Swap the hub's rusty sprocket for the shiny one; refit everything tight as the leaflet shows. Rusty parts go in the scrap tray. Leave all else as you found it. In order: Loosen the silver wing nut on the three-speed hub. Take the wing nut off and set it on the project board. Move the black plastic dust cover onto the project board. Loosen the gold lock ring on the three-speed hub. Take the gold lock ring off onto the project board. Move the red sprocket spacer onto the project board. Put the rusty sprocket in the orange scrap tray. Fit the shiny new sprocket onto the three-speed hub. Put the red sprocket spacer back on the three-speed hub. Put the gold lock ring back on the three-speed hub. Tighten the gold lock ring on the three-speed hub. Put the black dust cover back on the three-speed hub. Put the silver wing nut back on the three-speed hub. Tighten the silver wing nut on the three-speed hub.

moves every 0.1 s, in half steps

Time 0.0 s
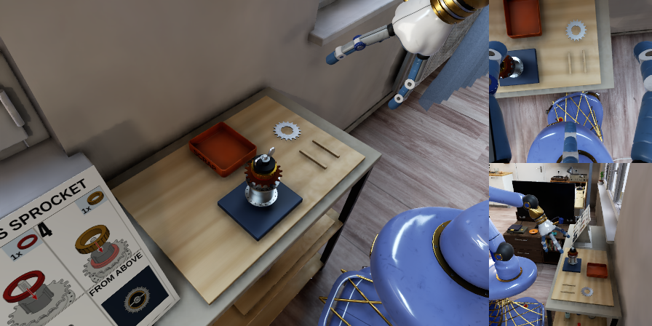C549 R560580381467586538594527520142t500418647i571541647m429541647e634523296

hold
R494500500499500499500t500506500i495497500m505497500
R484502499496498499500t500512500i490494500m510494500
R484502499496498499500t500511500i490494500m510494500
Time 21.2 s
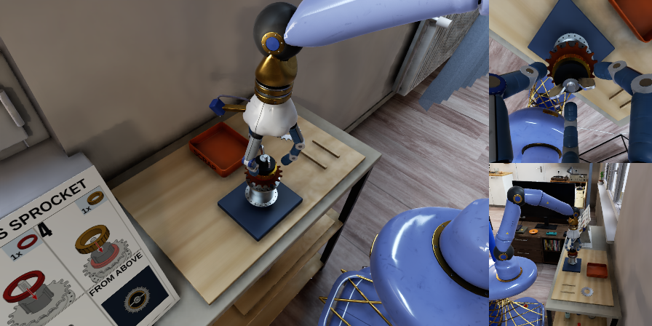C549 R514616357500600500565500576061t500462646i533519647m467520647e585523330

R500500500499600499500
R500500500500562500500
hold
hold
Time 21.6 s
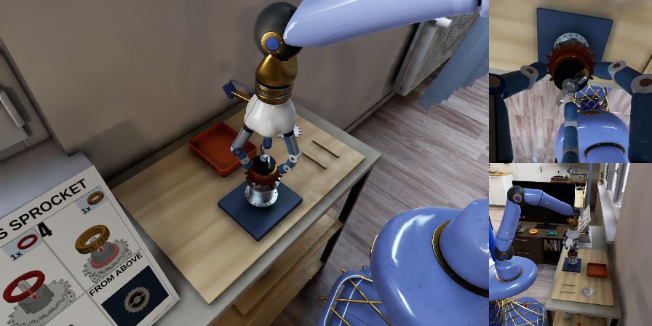C549 R514616357500600500593500537061t500462646i533519647m467520647e584523329

hold
R500500500500498500500t500504500i496497500m505497500
R500500500500496500500
R500500500500494500500t500504501i496497500m505497500
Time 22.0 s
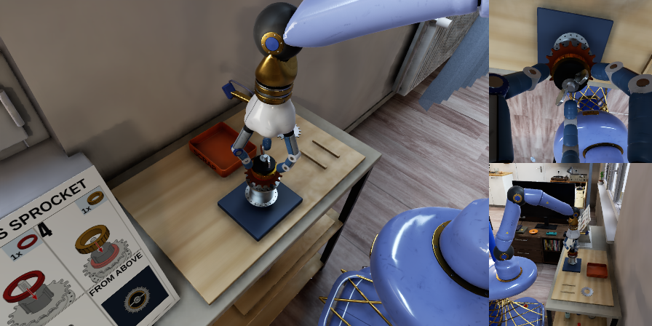C549 R514616357500600500592500539053t500465646i530517647m471517647e584523329

Rt500504501i496497500m505497500
R500500500500496500500t500505500i495498500m505497500
R500500500500496500500t500506500i495498500m505497500
R500498500500496500500t500506500i495498500m505497500
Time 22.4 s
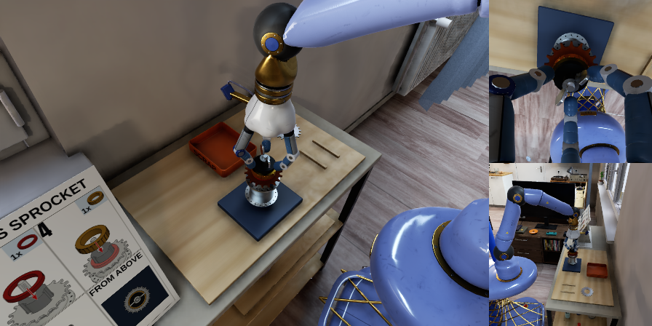C549 R514616357500600500591500542040t500472647i525515647m476514647e584523329

R500498500500494500500t500506500i496497500m505497500
R500500500500492500500t500506500i496497500m505497500e503500508
R500500500500492500500t500506500i495497500m505497500
R500500500500488500500t500506500i495496500m505497500
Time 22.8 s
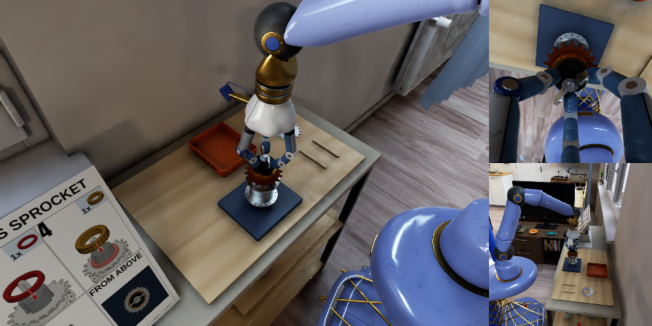C549 R514616357500600500588500548028t500479647i521513647m482511647e584523331

R500500500500476500500t500506500i495496500m505497500
R500500500500444500500t500506500i494495499m505497500
R499500499501410501500t500506500i494495499m505497500
R500500500501394501500t500500499i494494499m505497500
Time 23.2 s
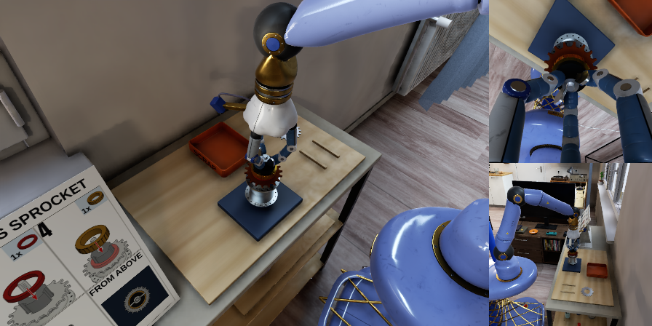C549 R514616357500600500554500584019t500484648i516513648m487508648e585523331

R500498500500392500500i494494499m501499499
R500500500500392500500i494493499
R500500497500392500500i493493499
R500498497500392500500i493493498
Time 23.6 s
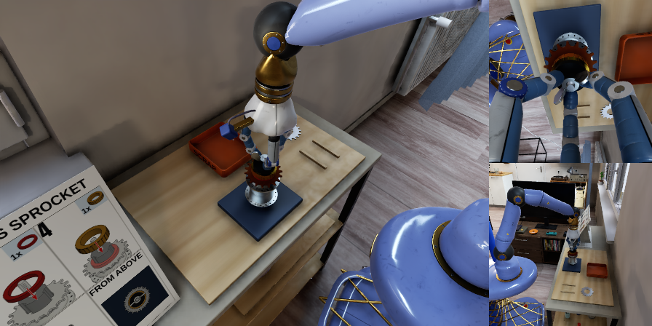C549 R514616357500600500476500597017t500483647i512511649m486508647e585523333

R500500497500392500500i496494497m502499499
R501500499500392500500t500504499i493492495m507496497
R503500497500392500500t500507497i490489493m511494495
R503500497500392500500t500509496i487488491m513493493
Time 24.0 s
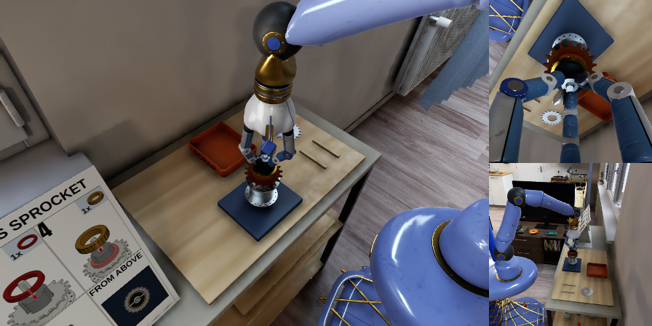C549 R513616357500600500413500549015t500484646i510511648m487508647e586524335

R503500497500392500500
R503498497500392500500i488488492
R504498498500392500500i489488493
R503498500501392501500
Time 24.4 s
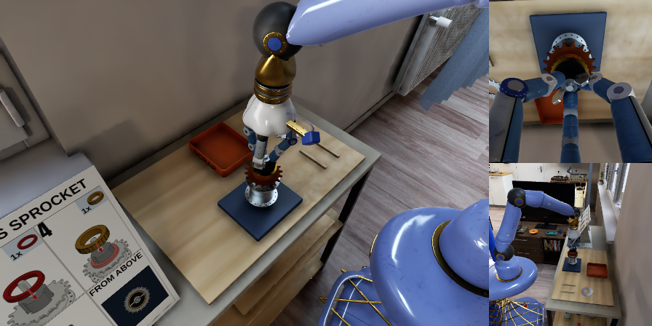C549 R513616357500600500405500469014t500484646i509511648m487507647e587524337

R503498500501392501500i490488493
R503498500500392500500
R503498500500392500500
R503498500501392501500
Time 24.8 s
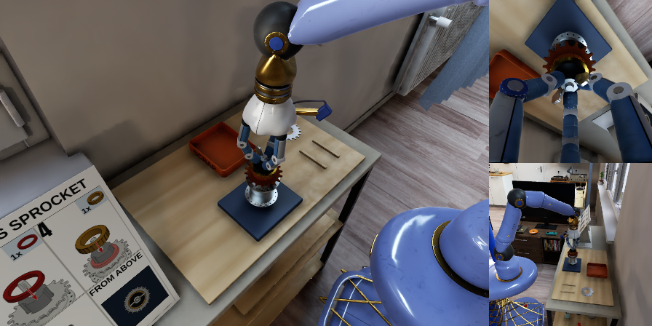C549 R513616357500600499457499409014t500484646i510510648m487507647e588524340

R503498500501392501500e506502520
R501498501503392500500
R501498501501392501500
R501498501500392500500
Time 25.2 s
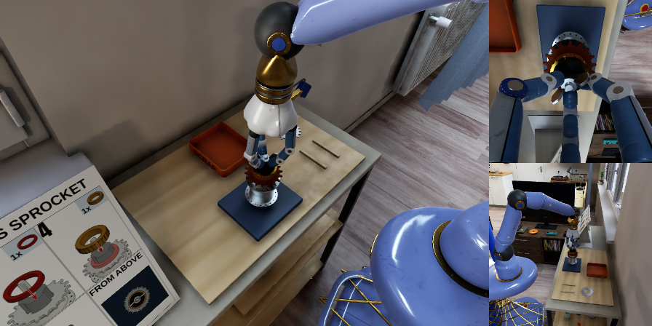C549 R513616357500600500537500407014t500484646i510510648m487507647e589525344

R501498501500392500500
R501498501501392501500i491488494
R501498501501400501500t500507497i493492495m509495495
R499498501501440501500t500502499i498497499m503498499
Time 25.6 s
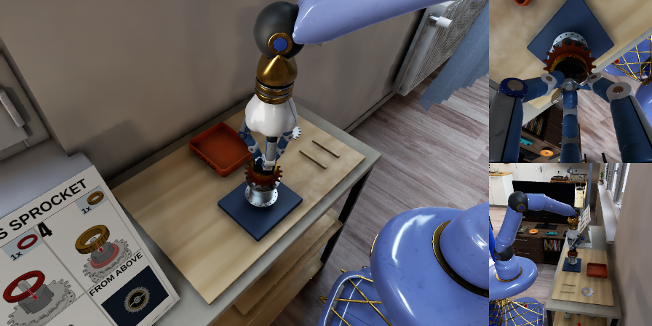C549 R514616357500600500590500457014t500483646i510510648m487507647e590526348

Rt500499500i500501500m500501500
R500498500500504500500i501500500m499501500
R500498500499514499500t500498500i502500500m499501500
R500500500500524500500t500498500i503500500m498501500
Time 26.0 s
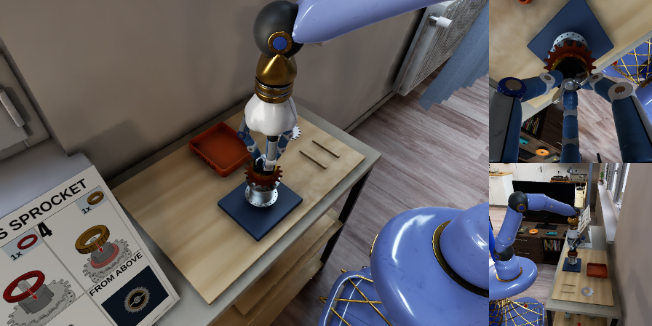C549 R514615357500600500589500454019t500481646i511512648m485509647e590526348

R500500500500538500500t500494500i507502499m495503499
R500500500500566500500t500489500i515505498m491505499
R500500500499594499500t500485500i516506499m487507500
R500500500499606499500t500484500i516506500m485508500
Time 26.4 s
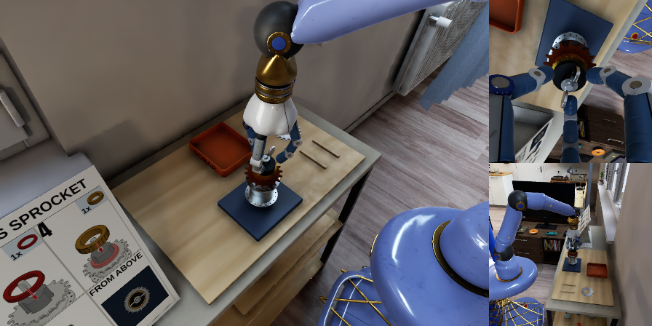C549 R514616357500600500550500414045t500468647i526517647m475515647e589525345

R500500500500606500500t500491500i510504500
R500498500500606500500m492503500
R500498500499608499500m497502500
R500500500499608499500i501500500m500501500
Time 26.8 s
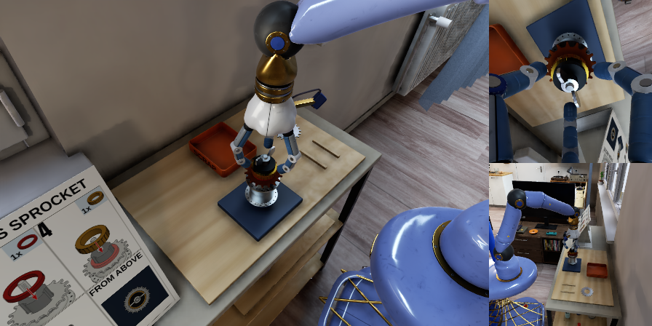C549 R514615357500600500472500404061t500461647i533519647m466519647e588524341

R500500500499606499500
R500500500499606499500
R500500500500606500500
R500500500500608500500
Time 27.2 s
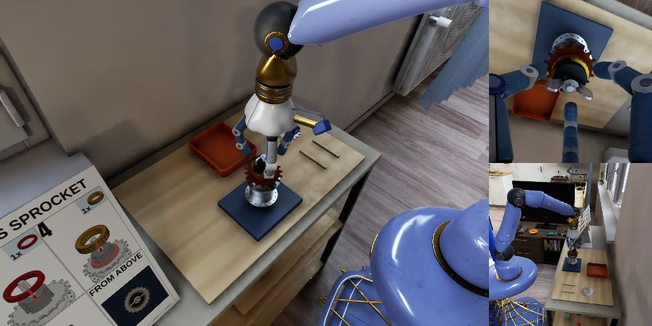C549 R514616357500600500411500454061t500461647i533519647m467520647e587524338

R500500500499608499500
R500500500499606499500
R500500500499606499500
R500500500500608500500
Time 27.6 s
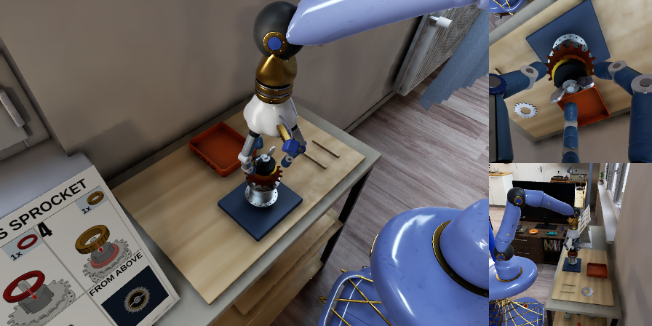C549 R514616357500600500406500534061t500461647i533519647m467520647e586523336

R500500500500608500500
R500498500499606499500
R500498500499606499500
R500500500500606500500
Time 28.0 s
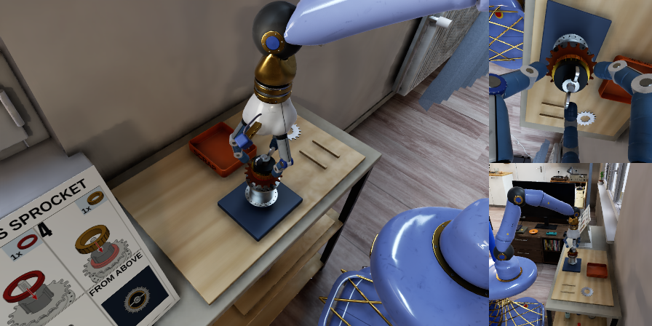C549 R513616357501600500460500591061t500461647i533519647m467520647e585523334

R501500501500606500500
R501500501500608500500
R500500500500608500500
R500500500500606500500
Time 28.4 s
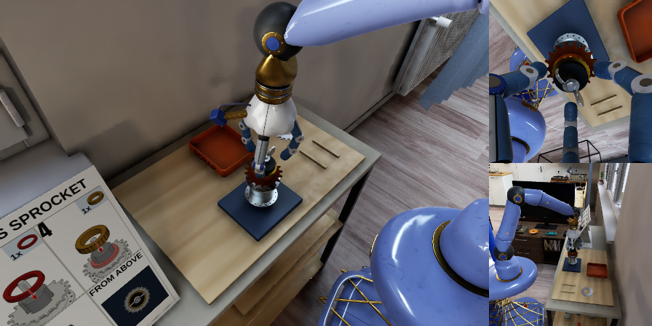C549 R514616357500600500539500592061t500461647i533519647m467520647e585523331

R500500500499606499500
R500500500497608500500e500500497
R500498500500600500500
R500498500500562500500
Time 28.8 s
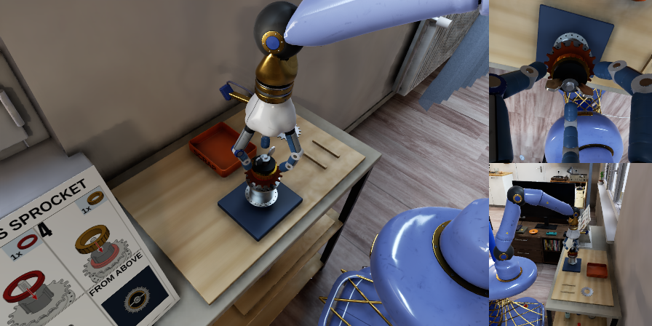C549 R514615357500600500591500541061t500461647i533519647m467520647e584523330

R499500499500522500500
hold
hold
R500500500500496500500t500503500i498499500m502498500
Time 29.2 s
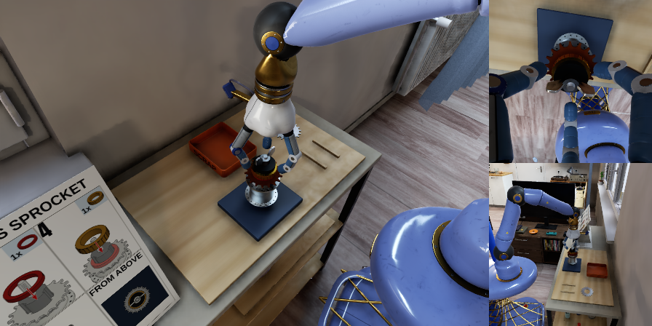C549 R513616357500600500593500538061t500461647i533519647m467520647e584523330

Rt500505500i496497500m504497500
R501498501500496500500t500505500i496497500m504497500
R500498500500494500500t500505500i496498500m504497500
R500500500500494500500t500505500i495498500m504498500
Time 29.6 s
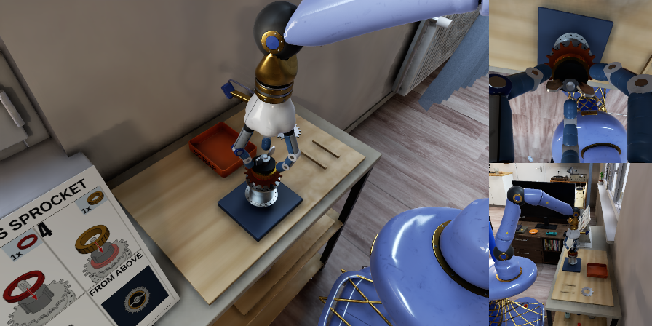C549 R513615357500600500591500541049t500468647i529516647m471516647e584523330

R500500500500496500500t500505500i496498500m504498500
R501500499500496500500t500505500i496498500m504498500
R501500499500494500500t500505500i496497500m504498500
R500500500500494500500t500505500i496497500m504498500
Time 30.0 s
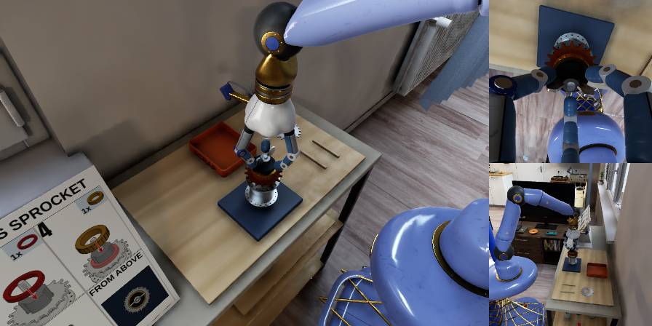C549 R513616357500600500589500545038t500473647i524513647m476514647e584523330

R501500501500492500500t500506500i496497500m504498500
R501498501500486500500t500506500i496498500m504497500
R500498500500476500500t500507499i495498500m504497500
R501500499500444500500t500507499i495498500m504497500
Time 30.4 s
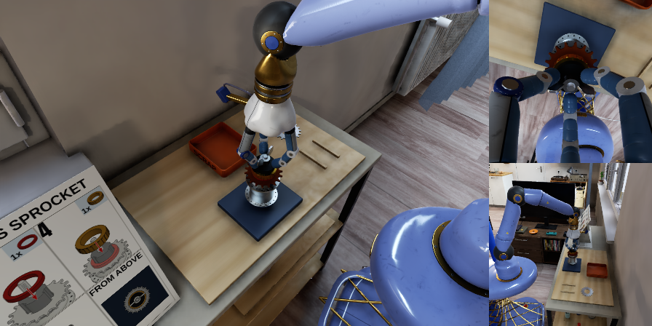C549 R513616357500600500581500559028t500478647i518511647m481511647e584523330

R503500500501412501500t500507499i495497500m505498500
R501498501501396501500t500507499i496497500m505498500
R501498501501392501500t500507499i495497500m505498500
R501500501500392500500t500507499i499500500m505497500
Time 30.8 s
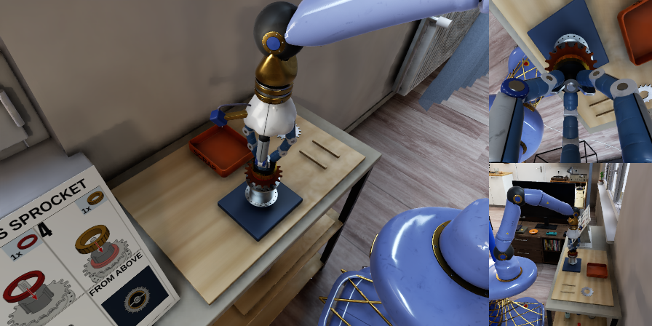C549 R513615357500600500516500599018t500483648i515509648m485509647e585523332

R501500501500392500500t500507499m500500499
R501500501501392501500t500508499m500500499
R501500501501392501500t500508499
R500500503501392501500t500504498i496498499m503497499
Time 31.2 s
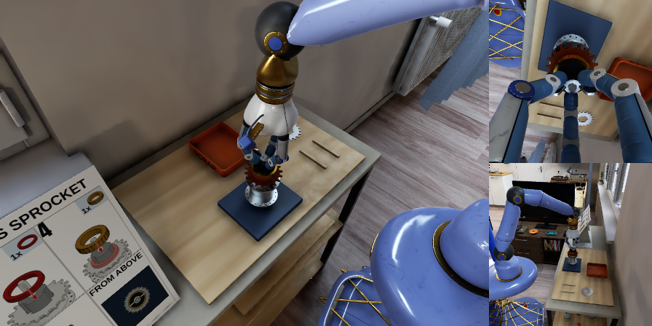C549 R514615356500600500439500579017t500487649i515509647m485510647e586523334

R499500501500392500500t500506496i491494496m508495496
R499500501500392500500t500510494i488492494m512493494
R499500501501392501500t500511494i488492493m513493493
R499498501501392501500i489493494m513494494
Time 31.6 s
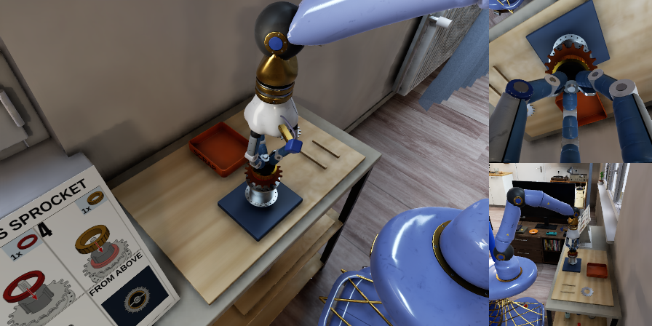C549 R514616357500600500400500510014t500487647i513508647m485508646e587523336

R499498501501392501500m513495494
R499498501501392501500e505502518
R499498499501392501500
R499498499500392500500
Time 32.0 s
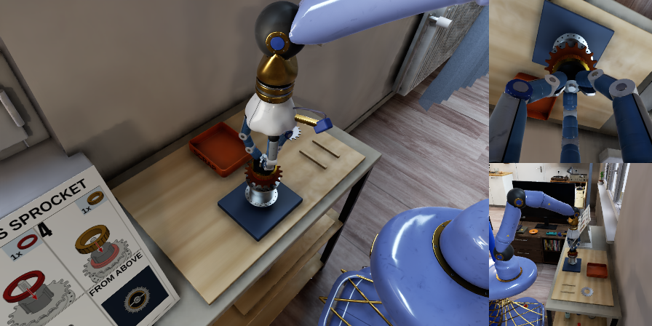C549 R514616357500600500425500434014t500487647i513508647m486508646e588524339

R499498499500392500500
R500498497501392501500
R500498497501392501500
R500498497500390500500
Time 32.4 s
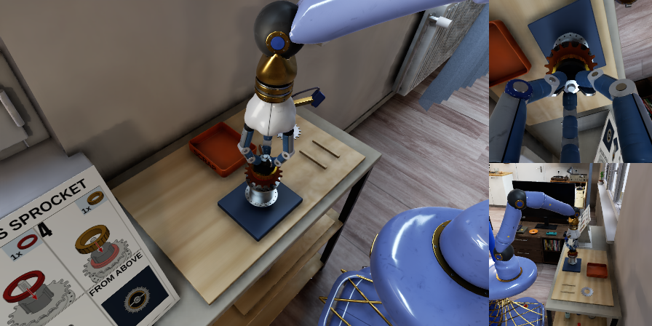C549 R513616357500600500497500400014t500486647i513508647m486508646e588524342

R500498497500390500500
R501498496501392501500
R503498497501392501500
R503498497500392500500
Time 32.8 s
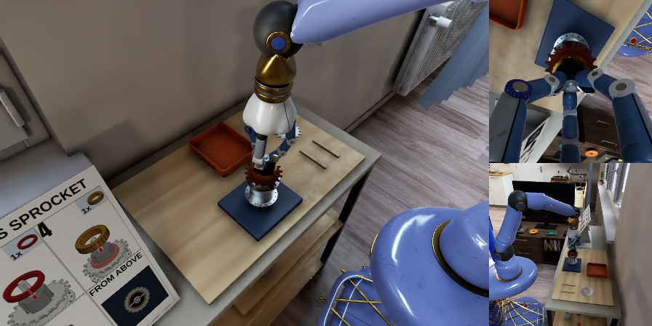C549 R513616357500600500571500430014t500486647i513507647m486507646e589525345

R503498497500400500500t500509496i492496496m510497496
R503498497500440500500t500503499i497499499m503499499
R503498497500482500500t500499500i500501500m499500500
R503498497500504500500t500499500i501501500m499501500
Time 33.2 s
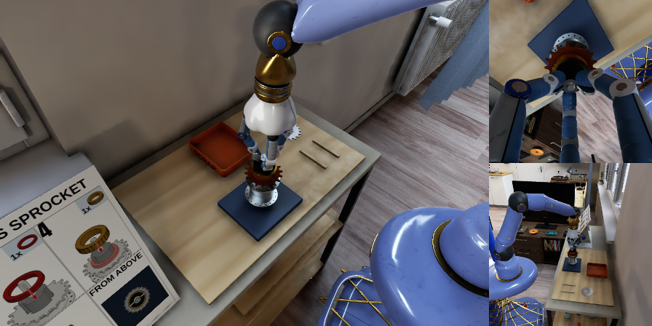C549 R513615357500600500591500460017t500484648i515508647m484507647e589526348

R503498497500514500500t500499500i502501500m499501500
R501500499500526500500t500499499m498502499
R501500499499538499500t500494499i504504500m495503500
R501500499499566499500t500488498i509508499m491506500
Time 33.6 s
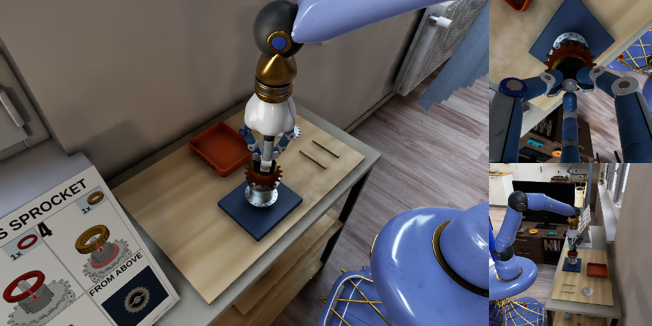C549 R513615357500600500579500439025t500479647i519507647m481510646e589525347

R501500499500594500500t500484499i515513499m487508501
R501498499500604500500t500484499i520516498m485509500
R500498500499606499500t500490500i517515498m490506500
R499500501499608499500i507505500m496503500
